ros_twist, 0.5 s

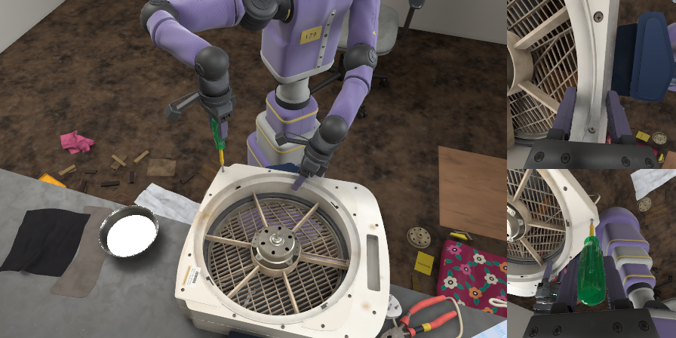R 256 -369 1005, -1 0 -100, -98 -18 1, 27. L 358 -203 827, -3 -44 -90, -70 65 -30, 34. Camera 843 -578 1636, -55 28 -78, 45 89 0

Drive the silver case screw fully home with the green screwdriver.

right_twist: {linear: {x: -0.002, y: -0.001, z: 0.001}, angular: {x: -0.01, y: -0.01, z: -2.18}}
right_gripper: {position: 0.000}
left_twist: {linear: {x: 0.000, y: 0.000, z: 0.000}, angular: {x: 0.00, y: 0.00, z: 0.00}}
left_gripper: {position: 0.001}
